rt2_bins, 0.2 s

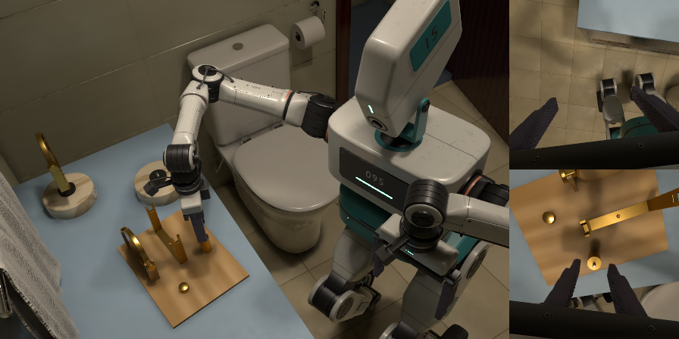R 427 -323 861, 0 0 -100, -57 -82 0, 47. L 312 204 1004, 0 0 -100, 0 -100 0, 128. Base. Camera 838 450 1928, -43 -55 -72, -71 70 -11

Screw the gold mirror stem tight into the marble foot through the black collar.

0 128 128 124 128 128 128 161 128 128 128 128 128 128 0 128 128 128
